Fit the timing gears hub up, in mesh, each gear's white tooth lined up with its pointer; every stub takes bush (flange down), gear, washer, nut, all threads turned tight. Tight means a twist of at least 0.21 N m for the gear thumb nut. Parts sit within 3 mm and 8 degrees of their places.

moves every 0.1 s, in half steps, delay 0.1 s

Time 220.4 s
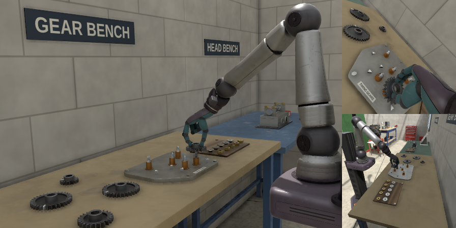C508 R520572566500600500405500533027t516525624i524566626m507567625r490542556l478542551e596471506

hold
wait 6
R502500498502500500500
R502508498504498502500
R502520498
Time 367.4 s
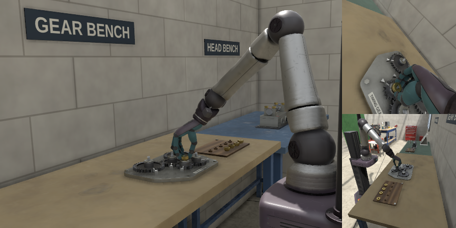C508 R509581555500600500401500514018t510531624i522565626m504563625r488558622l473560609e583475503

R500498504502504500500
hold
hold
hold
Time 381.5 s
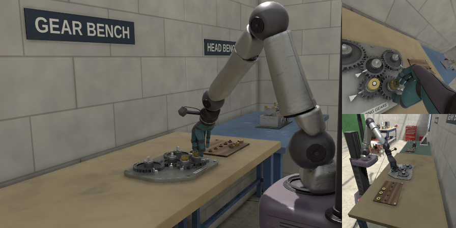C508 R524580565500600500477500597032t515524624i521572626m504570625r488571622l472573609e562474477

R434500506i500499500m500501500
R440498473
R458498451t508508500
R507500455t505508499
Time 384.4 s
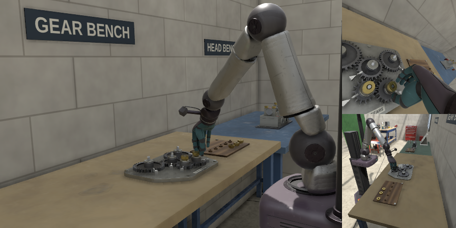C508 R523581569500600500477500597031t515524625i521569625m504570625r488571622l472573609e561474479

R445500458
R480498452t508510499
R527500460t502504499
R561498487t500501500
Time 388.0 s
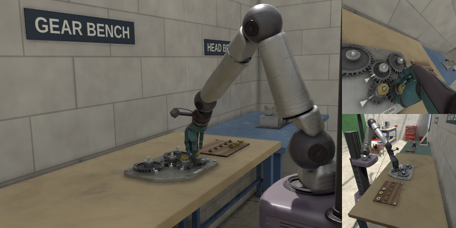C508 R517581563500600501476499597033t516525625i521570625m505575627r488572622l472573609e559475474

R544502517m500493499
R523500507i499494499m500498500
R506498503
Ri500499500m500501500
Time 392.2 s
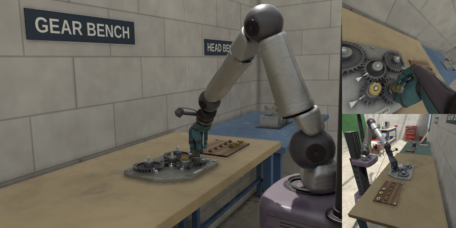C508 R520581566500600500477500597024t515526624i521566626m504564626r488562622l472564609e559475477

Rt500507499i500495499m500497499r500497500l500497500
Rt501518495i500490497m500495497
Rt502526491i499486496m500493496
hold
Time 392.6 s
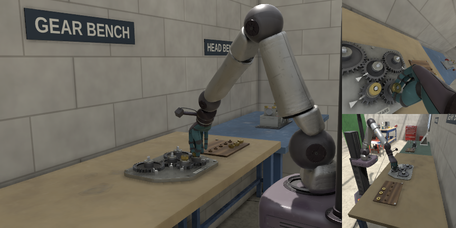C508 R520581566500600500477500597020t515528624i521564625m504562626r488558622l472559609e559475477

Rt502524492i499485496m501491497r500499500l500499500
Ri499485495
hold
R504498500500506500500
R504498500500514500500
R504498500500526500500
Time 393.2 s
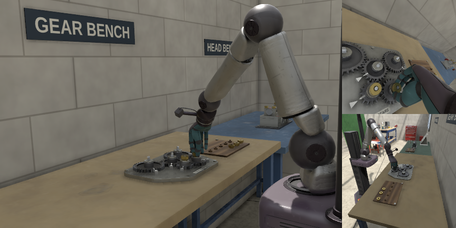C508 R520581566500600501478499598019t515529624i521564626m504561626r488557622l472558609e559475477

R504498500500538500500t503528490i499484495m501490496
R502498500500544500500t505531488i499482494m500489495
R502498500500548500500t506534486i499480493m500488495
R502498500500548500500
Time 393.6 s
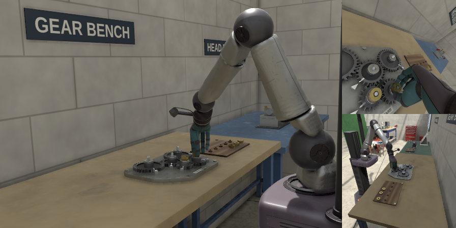C508 R520581566500600500498500600018t512529624i521564626m503561626r488557622l472558609e552478472

R502498500500548500500t508533486i499480492m501489495
R502498500500540500500t510533486
R502498500500526500500
hold
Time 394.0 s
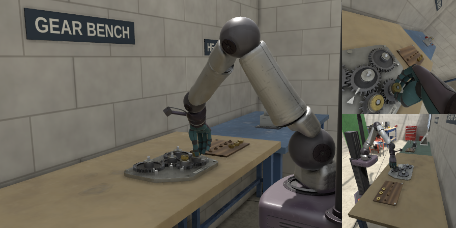C508 R520581566500600501524499597017t510530624i522564625m503561626r488557622l472558609e542483467

Rt513533486
hold
hold
R498498502500516500500
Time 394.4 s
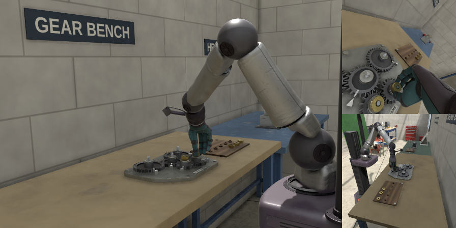C508 R520581566500600501527499596018t514530624i522565626m503560625r488557622l472558609e540485466

R496498502500530500500
R496498502500544500500
R496498502500544502500
R498498502500532502500
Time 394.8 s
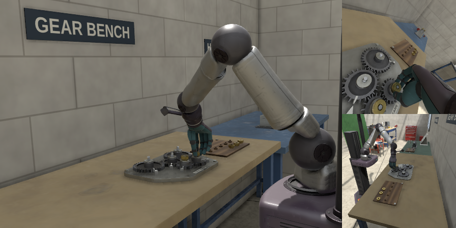C508 R520581566501600500542499591018t513530624i522564625m503560625r488557622l472558609e536488465

R498498502500518502500
hold
hold
Rt512533485i498479492
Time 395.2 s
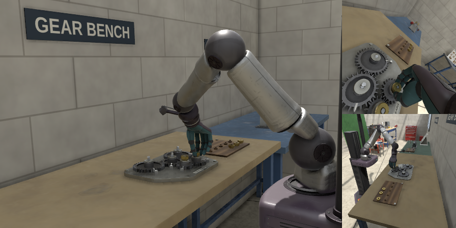C508 R520581566500600500552500585018t512530624i522564625m503561625r488557622l472558609e532491464

hold
R498498504500508500500
R495498505500524500500
R495498507500538500500
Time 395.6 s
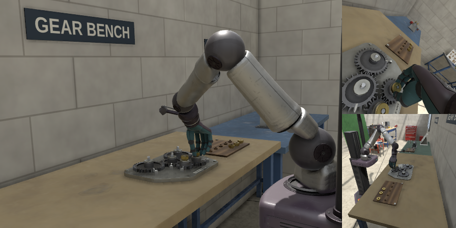C508 R520581566500600500554500584018t513530624i520565625m503560625r488557622l472558609e532491464

R495498507500546502500
R497498506500540502500
hold
Rt515533485
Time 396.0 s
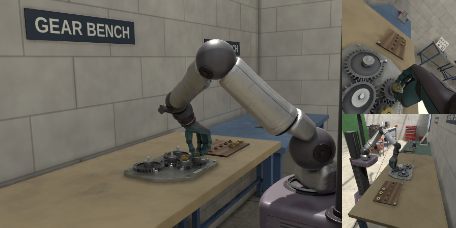C508 R520581566501600500572500570018t510530624i520564625m503561626r488557622l472558609e526497466

hold
hold
R495498509500508502500
R495498509500516502500
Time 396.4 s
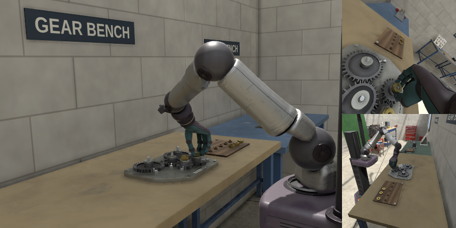C508 R520581566500600500573500568018t510530624i520564625m503562626r488557622l472558609e525498466

R495498511500522502500t517533485
R495496511500522502500
R495496509500516502500
hold
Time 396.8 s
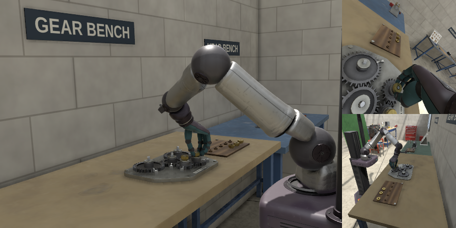C508 R520581566500600500580500560018t510530624i520564625m503562626r488557622l472558609e523500468

R495498509t519534485
hold
R495498509502502502500
hold
Rt520534485
hold
R495496509t511518495i500490497m501494498
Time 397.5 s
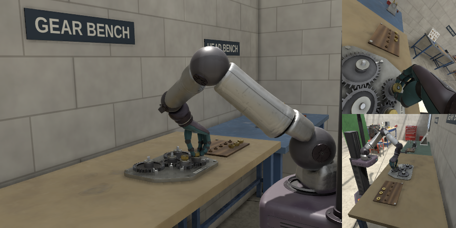C508 R520581566501600500582500558018t510530624i520564625m503562626r488557622l472558609e523501468

R495494509t499500500i500499500m500499500
R497484510t500498500i500502500m500502500r500502500l500502500
R499470510t502496500i499504500m500504500r500505500l500505500
R513462523500492500500t504491500i500511500m501509499r500511500l499514500
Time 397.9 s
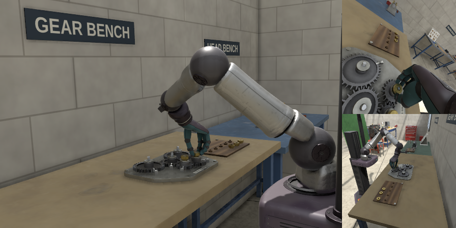C508 R519580567500600500582500557024t508527624i520565625m502566627r488558622l472560609e523500469

R533462540500478500500t504487500i501512500m501514498r500516500l500516500
R550474562500460500500t504491500i501508500m501510499r500512500l500513500
R560488577500442500500t503497501r500510500l501508500
R564500583500430500500t502500500m501500500
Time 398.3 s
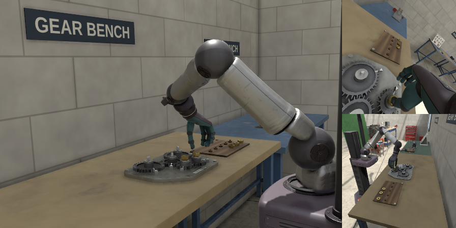C508 R524575575500600500573500568047t514515624i521577626m504578625r488574622l472577610e526496471

R565506585500422500500t501501500
R565508585500420502500m500499500
R565510587500420502500
R565510585502424502500e604456596
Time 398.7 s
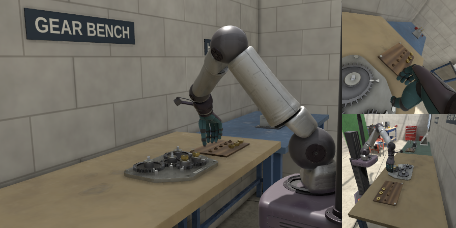C508 R534576589500600499537501593046t515516624i521577626m504578625r488578622l472579610e538487482

R562506581502426502500e606468596
R560506577502430500500e606478594
R557504576502430500500e610488595
R557504576502432502500e608500596
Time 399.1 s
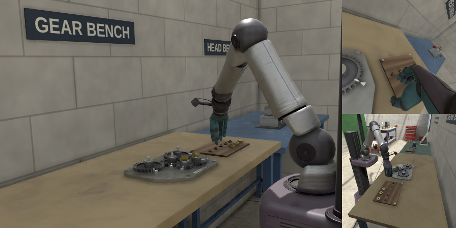C508 R544578602501600499496501600046t515516624i521577626m504577625r488578622l472579610e555481498

R560506577502428502500e610514597
R560506583502426502500e611528603
R563506587502422504500e610544608
R565508589502424504500e602558607
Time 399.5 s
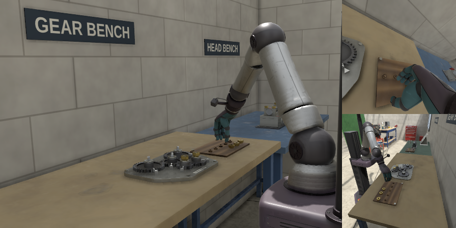C508 R554579615502600499456501590046t515516624i521577626m504577625r488578622l472579610e572482514

R562516581502440504500
R553524570502460504500
R538530548
R521528528500492502500
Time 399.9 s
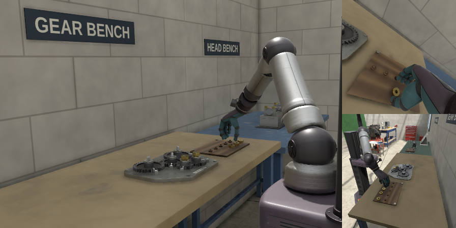C508 R564582629500600500430500571046t515516624i521577626m504577625r488578622l472579610e586492530

R509520511
hold
hold
hold
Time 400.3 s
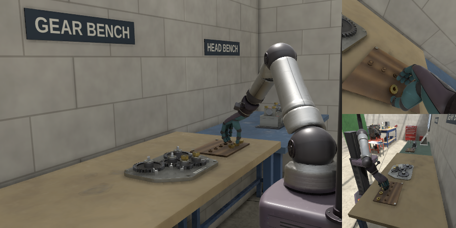C508 R566586631500600500428500570046t515516624i521577626m504577625r488578622l472579610e589496535

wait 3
R500496496
hold
hold
R500498496
hold
hold
R500510496t500505500i500495500m500495500r500495500l500497500
R500524496
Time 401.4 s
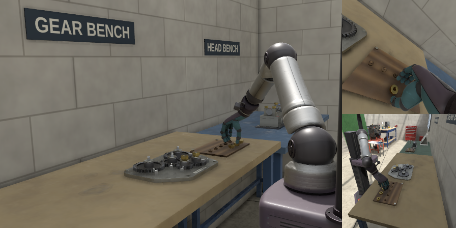C508 R565585631500600500428500570046t515516624i521577626m504577625r488578622l472579610e589496534

R500530498t500505500i500495500m500495500r500495500l500497500
R500526498t500504500i500494500m500495500r500495500l500497500
R500516498t500504500i500494500m500495500r500495500l500497500
Rt500504500i500494500m500495500r500495500l500497500
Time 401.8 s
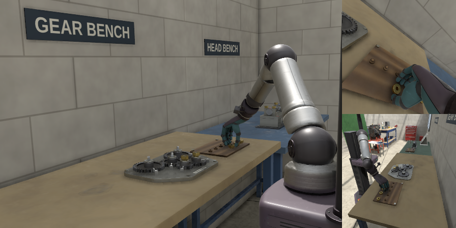C508 R565590631500600500428500570034t515522624i521571626m504571625r488571622l472576610e589498536

Rt500504500i501494500m500495500r500495500l500496500
Rt500504500i501494500m500495500r500495500l500496500
Rt500504500i500494500m500495500r500495500l500495500
Rt500499500i500499500m500495500r500495500l500494500
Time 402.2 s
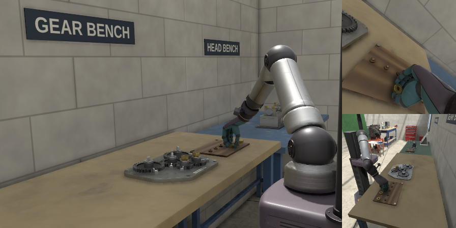C508 R565591631500600500428500570023t515526624i521563626m504564625r488565622l472571610e590498536

R502498498t500505499i499497499m500500499r500494500l500490500
Rt501513497i499494498m500499499
Rt501515497i500493498
R500494498t501513497m500497499
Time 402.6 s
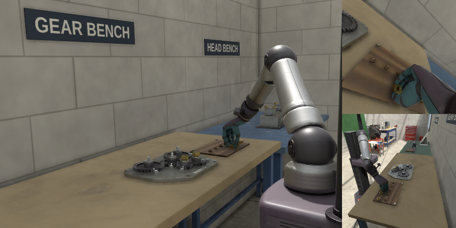C508 R565591631500600500428500570022t515526624i521562626m504563625r488558622l472561610e590498536

R497480494t501513496i500491497m500495498r500498500l501498500
R491464489500498500500
R472454471500490500500t501513497
R450452450500480500500t501514497
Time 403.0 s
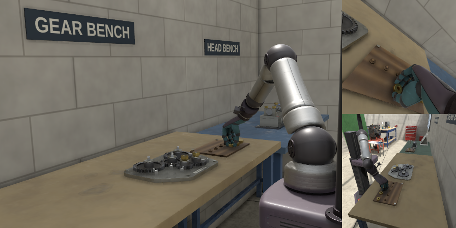C508 R565589631500600500428500570020t515527624i522562626m503563625r488556622l473558610e589497535

R429460432500468500500i499491497
R420470425500458500500
R420478423500452500500t502515496
R420482421500450500500i499490497
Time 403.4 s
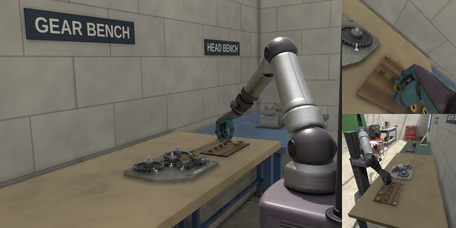C508 R555582621500600500418500558020t515527624i521562626m503563625r488555622l473558610e588491530

R420482423500450500500t502516496
R420484421500450500500t502517495m501495498
R420482423500450500500i499489496
R418482421500450500500t501517495
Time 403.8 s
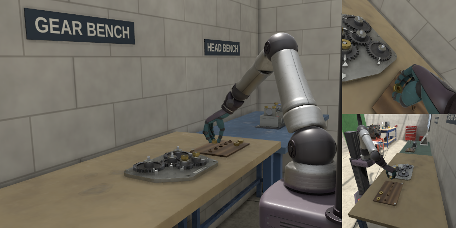C508 R542579609500600500405500532020t515528624i521562626m503563625r488555622l473558610e587489526

R420482423500452500500
R420484421500452500500e473494489
R420482421498452500500
R420484421498450500500
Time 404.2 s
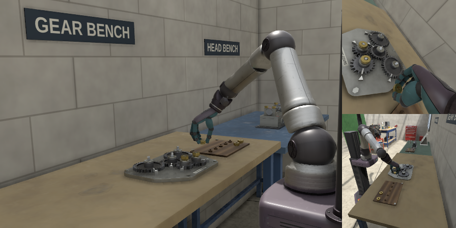C508 R528577596500600501400500504020t515528624i521562626m504563625r488555622l473558610e584487524

R420482423500450500500
R420484423500450500500
R418482421500452500500
R418486421498454500500
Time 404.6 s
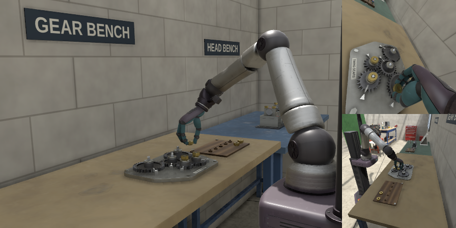C508 R514574583500600501403500475020t515528624i521562626m504563625r488555622l473558610e579487523

R425492427500464500500
R434500435500476502500
R454510453
R472516471
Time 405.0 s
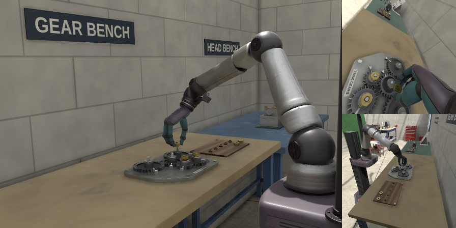C508 R501573571500600500411500454020t515528624i521562626m504563625r488555622l473558610e574488523

R488514487
hold
hold
hold
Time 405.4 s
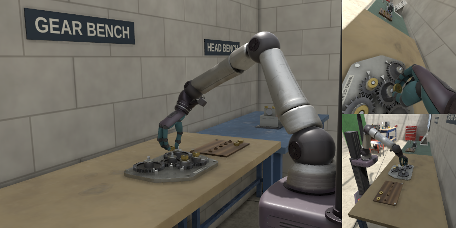C508 R497575568500600500412500453020t515528624i521562626m504563625r488555622l473558610e572488523

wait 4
R502500500
hold
hold
R504502500
R504508500
R504516500
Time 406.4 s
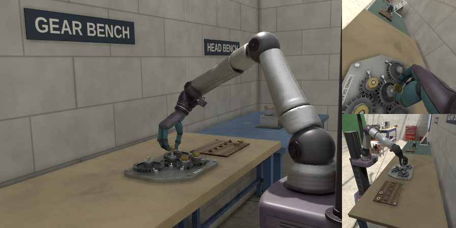C508 R497576568500600500412500453020t515528624i521562626m504563625r488555622l473558610e572488523

R504520498
R502520498
R502518498500502500500
R502512500500516500500
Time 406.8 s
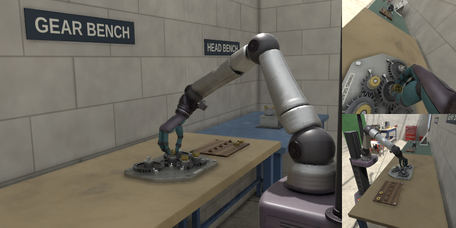C508 R498579568500600500412500453020t515528624i521562626m504563625r488555622l473558610e572489524

R502506500500532500500
R500500500500554500500
R500500500500568500500
R500500500500568500500
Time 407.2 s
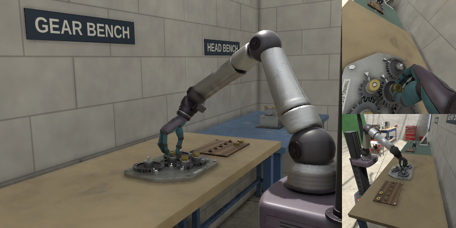C508 R497580568500600500404500471020t514528624i521562626m504563625r488555622l473558610e573487521

R500500500500558500500
R502500500500538502500
R502500500
hold
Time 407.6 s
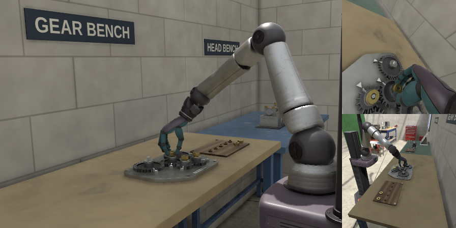C508 R497580568499600500400499502020t514528624i521562625m504563625r488555622l473558610e573482514

hold
hold
R502500502500500498500t501509498i500494499m500497499
Rt500499500i500499500m500499500
Rt500498500i500502500m500502500r500502500l500502500
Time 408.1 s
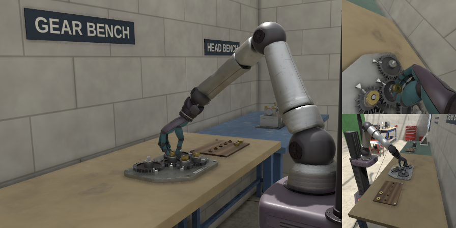C508 R497580568499600500400499503021t514528624i521563626m504564625r488555622l473558610e574482514

R506500501t500496500i500504500m500504500r500505500l500505500
R514500500t500496500i500507500m500506500r500510500l500510500
R522500501t500498500i499507499r500510500
R517498520m500502500r500510500l500508500
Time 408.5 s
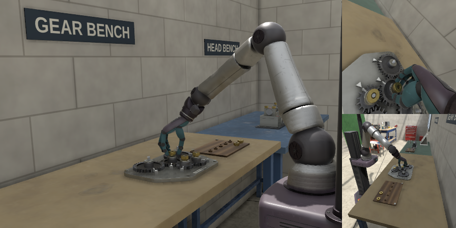C508 R498580568500600500400500503031t514523624i522569626m504569625r488563622l473565610e574482514

R505498538l500506499
R480498533t501501500r500503500
R460500503i500497499
R459498461i500497500
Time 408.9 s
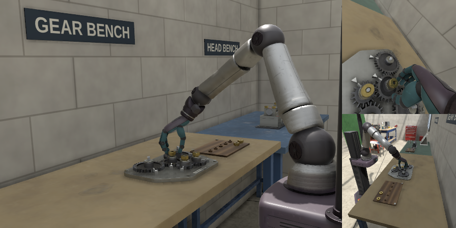C508 R498580573500600500400500503033t515524624i521573625m504570625r488571622l473572609e573483516

R478498434
R512498430
R535498443t506507500
R545500491t504507499
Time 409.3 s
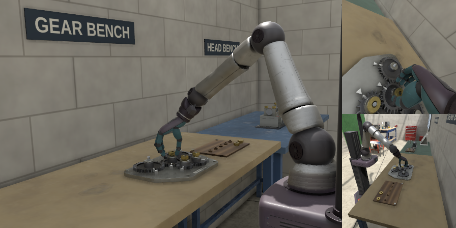C508 R495580564500600500400500503034t514521625i521570625m504570625r488571622l473573609e572482513

R541500535t501502500
R518500564t499500500e491518529
R501500572t499499500r500497499
R475500545m500493498
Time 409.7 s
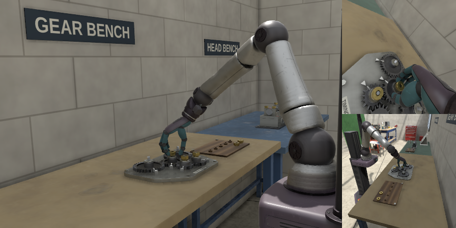C508 R500580568500600500400500503034t515525624i521573626m504574626r488571622l473573609e575481513

R459500511i500495500m500497499
R459498465i500497500m500499500
R478498436i500499500m500501500
R512498432
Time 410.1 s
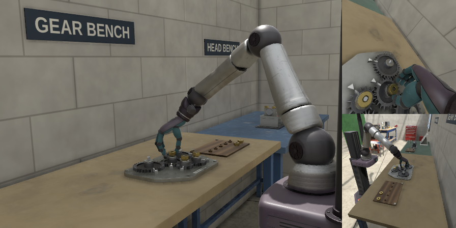C508 R495581570500600500400500503034t511520624i521569625m504569625r488570621l473573609e571484515

R535500443t506506500
R545500491t504507500i500501500
R540500533t501502500
R518498564
